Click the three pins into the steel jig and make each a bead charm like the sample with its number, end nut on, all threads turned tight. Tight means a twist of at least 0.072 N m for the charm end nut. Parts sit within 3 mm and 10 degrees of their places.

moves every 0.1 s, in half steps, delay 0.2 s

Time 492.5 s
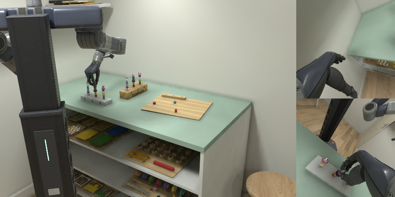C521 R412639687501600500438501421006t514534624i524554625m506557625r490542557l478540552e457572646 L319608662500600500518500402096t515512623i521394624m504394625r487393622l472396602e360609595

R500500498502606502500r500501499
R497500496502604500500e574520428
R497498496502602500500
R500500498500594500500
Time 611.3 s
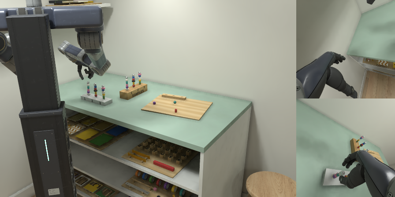C521 R396632699500600500585500553031t515524624i524570625m506570625r490540566l478539560e432597636 L319608662500600500518500402096t515512623i521394624m504394625r487393622l472396602e360609595

R509504493500466500500t500502500i500499500m500499500r500500501l501500500
R507506493500466500500t500505499i500497500m500497499r500500499l500500499
R507506493500468500500t500499500i500501500m500499500r500500501l500500501
R507506493502468500500t500505499i500498499m500497499r500500499l500500499e536512485
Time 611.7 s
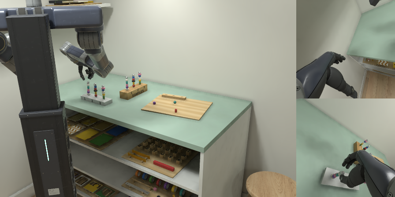C521 R397633698500600500574500567025t515528624i524568625m506568625r490540566l479539559e437600633 L319608662500600500518500402096t515512623i521394624m504394625r487393622l472396602e360609595

R505506493502468500500t500498501i500500501m500500501r500500501l500500501
R505506493500468502500i500500501
R505508493498466502500
R503510495500468500500
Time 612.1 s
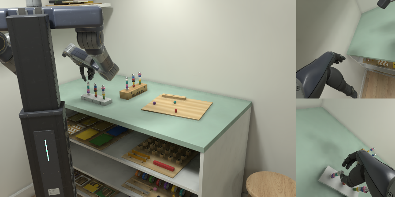C521 R398634697501600501555499583021t515530624i524567625m506566625r490540566l479539559e445603629 L319608662500600500518500402096t515512623i521394624m504394625r487393622l472396602e360609595

R502518498500480500500
R502522498500490500500
R500516498
hold
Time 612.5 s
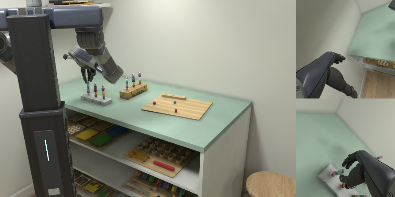C521 R399637697500600500536500593025t515527625i524567626m506567626r490540566l478539560e450606625 L319608662500600500518500402096t515512623i521394624m504394625r487393622l472396602e360609595

hold
Rt500505500i500494500m500495500
Rt500506500m500494500
Rt500506500i500493500m500494500
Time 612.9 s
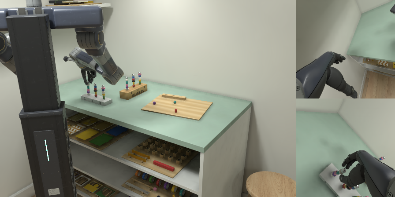C521 R399640697500600500534500594024t515527625i524567626m506567626r490540566l478539560e450607624 L319608662500600500518500402096t515512623i521394624m504394625r487393622l472396602e360609595

Rt500505500i500493500m500494500
Rt500505500i500493500m500494500
Rt500501499i500498499m500494499
Rt500500499m500494499
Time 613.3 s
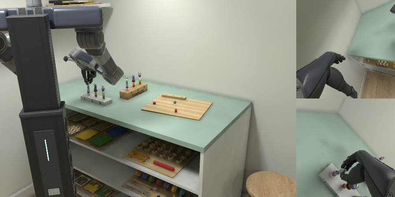C521 R399640697500600500534500594010t515534625i524559626m506559626r490540566l478539560e450607624 L319608662500600500518500402096t515512623i521394624m504394625r487393622l472396602e360609595

Rt500507498i499494498m500498499r500500499l501500499
Rt501512497i499492498m500498498r500500497l501500498
Rt501513497l501500497
Rr500500497
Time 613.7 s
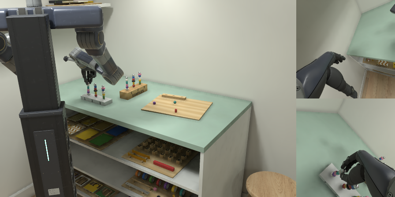C521 R399640697500600500534500594008t515533625i524557626m506555626r490540566l479539560e450607624 L319608662500600500518500402096t515512623i521394624m504394625r487393622l472396602e360609595

Rt501511497m500497499r500500497l501500497
Rr500500497
hold
Rr500500497l500500498
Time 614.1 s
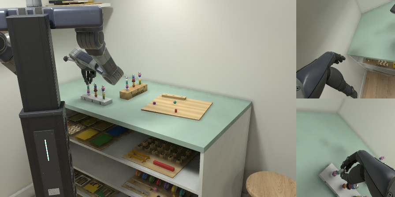C521 R399640697500600500534500594006t515535625i525557626m506556625r490540562l479539556e450607624 L319608662500600500518500402096t515512623i521394624m504394625r487393622l472396602e360609595

hold
Rr500501497l500500498
hold
Rl500501498
Rt502513496i498492497m499496498r499501499
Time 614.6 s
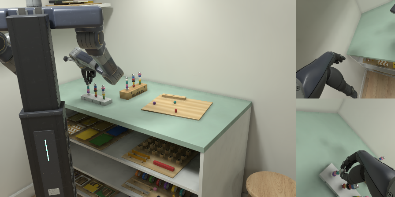C521 R399640697500600500534500594006t515535625i525557626m507556625r490540558l479539553e450607624 L319608662500600500518500402096t515512623i521394624m504394625r487393622l472396602e360609595

R498498498t502515495i497491497m499495498l500501499
R496498499r500501499l500501499
R496498499t502515495i498490497r500501499
R496498499t502515495l500501499
R496500499i498489496r500501499
R498504498r500501499l500501500
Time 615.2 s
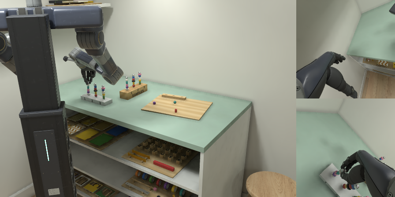C521 R398640697500600500535500594006t515535624i524557626m506555625r490542557l478541551e450607624 L319608662500600500518500402096t515512623i521394624m504394625r487393622l472396602e360609595

R500506498
Rt502516494m500496498
R501506496t503518494i496489496m500496498
Rt503519494i496488496m500495498
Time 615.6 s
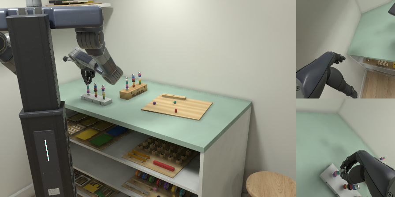C521 R398640697500600500534500594005t515536624i525557626m506554625r490543556l478542551e450607624 L319608662500600500518500402096t515512623i521394624m504394625r487393622l472396602e360609595

Rt503518494i496487495
hold
R500504498
R500500498
R499496496
R499496496
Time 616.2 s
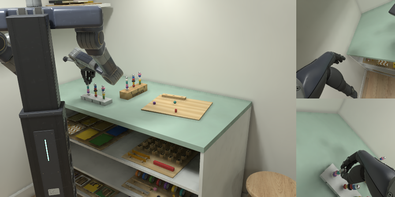C521 R398640697500600500534500594004t515537624i524558627m506554625r490543556l478542551e450607624 L319608662500600500518500402096t515512623i521394624m504394625r487393622l472396602e360609595

Rt502512496i497488496m500498499
hold
hold
R500496498
R500494498
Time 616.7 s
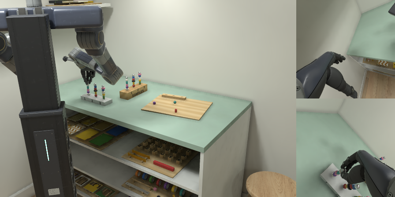C521 R398640697500600500534500594005t515537624i524558627m506555625r490543556l478542551e450607624 L319608662500600500518500402096t515512623i521394624m504394625r487393622l472396602e360609595

R500492498
hold
Rt503514496i497486495m500496498
Rt503516494m500495497
Rt503518494i497485494m500494497
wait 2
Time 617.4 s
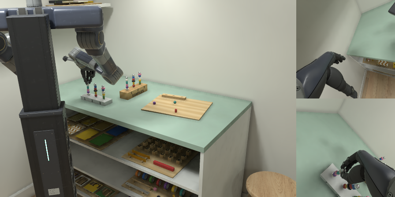C521 R398639697500600500534500594005t515536625i524558627m506555625r490543556l478542551e450607624 L319608662500600500518500402096t515512623i521394624m504394625r487393622l472396602e360609595

R500496498
R500498498
hold
R502498498
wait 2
R497498496500490500500t502514495i497489496m500497498e510496501
R497498496500480500500t501505499i499496499m500499500e518496497
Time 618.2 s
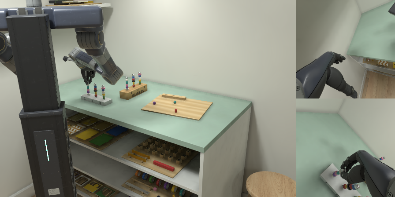C521 R398640697500600500534500594004t515536625i525557626m506554625r490543556l478542551e450607624 L319608662500600500518500402096t515512623i521394624m504394625r487393622l472396602e360609595

R499498496500478500500t500499500i500501500m500501500
R499498496500480500500t500498500i500502500m500502500
R499498496500486500500t500497500i500503500m500504500
Rt500496500i499503500m500505500
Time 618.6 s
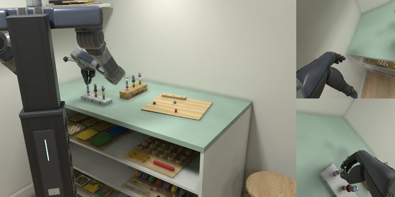C521 R398640697500600500522500598007t515535625i525559627m505555625r490543556l478542551e453606623 L319608662500600500518500402096t515512623i521394624m504394625r487393622l472396602e360608595

Rt500494500i499507499m500509500r500498504l501498504
Rt500507499i499494499m501496500r500497510l501497509
Rt500508500i500491499m501496501
Ri500492499m500495500r500500506
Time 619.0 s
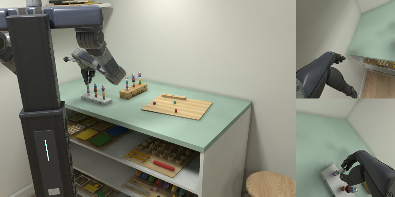C521 R398639697500600500517500599018t515530625i524564626m506562625r490541558l478540553e454607623 L319608662500600500518500402096t515512623i521394624m504394625r487393622l472396602e360609595

R500498498t500502500
Rt501508497i498494498m500497498
Rt501513495i498492497m500495498r500500497l500500497
Rt502517493i498490496m500494497l501500497
Rt502516494r500500497
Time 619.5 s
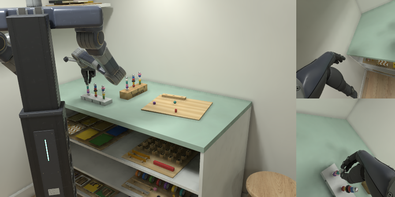C521 R398639697500600500517500598007t515535625i524558626m506556625r490540566l479539560e454607623 L319608662500600500518500402096t515512623i521394624m504394625r487393622l472396602e360609595

Rr500500497l501501497
Ri497490497
Rr500500497l500500498
Rr500500497l500500498
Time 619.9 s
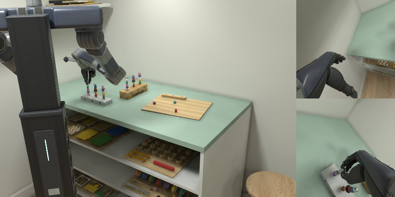C521 R398640697500600500517500598005t515537624i525558626m506555624r490540562l479539556e454607623 L319608662500600500518500402096t515512623i521394624m504394625r487393622l472396602e360609595

hold
R500498498500504500500t502517494i497488496m500494498r500501498l500501498
R500498498500524500500t503521492i497486495m499493497
R498498498500546500500r499501498
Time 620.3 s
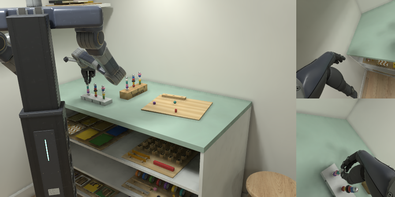C521 R398640697500600500518500598005t515537624i525558626m506555624r491540559l479540553e454607623 L319608662500600500518500402096t515512623i521394624m504394625r487393622l472396602e360609595

R497498496500554500500t504522491m499493496l500501499
R497498496500556500500i496486494r499501499
R498498498500558500500e454482531
R498498498500556500500t507518493i495484494m500496499r500502499l500501499
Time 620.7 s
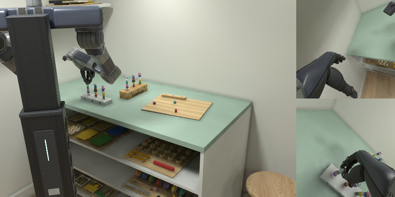C521 R398640697500600500550500587001t512539623i526558626m505553624r490541557l478541552e447606626 L319608662500600500518500402096t515512623i521394624m504394625r487393622l472396602e360609595

R500498498500556498500
R500498498500552498500t506518493i495487495m500494497
R499498496500532500500
hold
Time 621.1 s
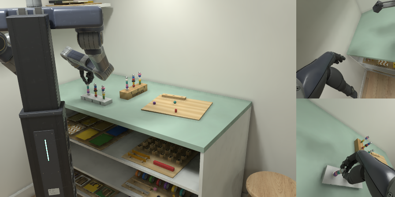C521 R397640697500600500582500558001t511540623i526557626m505554624r490543556l478542551e437602631 L319608662500600500518500402096t515512623i521394624m504394625r487393622l472396602e360609595

R502498498
hold
hold
hold
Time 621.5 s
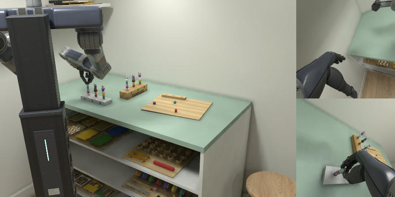C521 R397640697500600500586500550000t510540623i525558626m505552623r490543556l478542551e433601633 L319608662500600500518500402096t515512623i521394624m504394625r487393622l472396602e360609595

Rt504509497i498493498m500498499
Rt501500500i500499500m500500501
Rt500498500i500502500m500502500
Rt500497500i499503500m500503500
Rt500497500i499503500m500504500
Rt502494500i499505499m500507501r500499502l500499501
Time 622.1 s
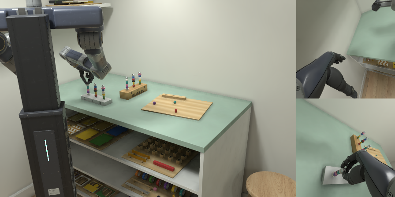C521 R397640697500600500586500550004t510538623i525561627m505553624r490543556l478542551e433601633 L319608662500600500518500402096t515512623i521394624m504394625r487393622l472396602e360609595

Rt503495501i499503499m501507501r500497504l501497503
Rt504496501i499501499r500499505l500498504
Rt503498501i500499500r500499503l501499506
Rr500501504
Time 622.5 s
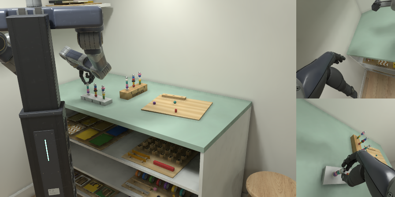C521 R397640697500600500586500550016t512532624i524565626m506561625r490541559l478540553e433601633 L319608662500600500518500402096t515512623i521394624m504394625r487393622l472396602e360609596

Rt501499500l501499504
Rr500500503l500500502
Rt501500500
Rr500500502l500500501
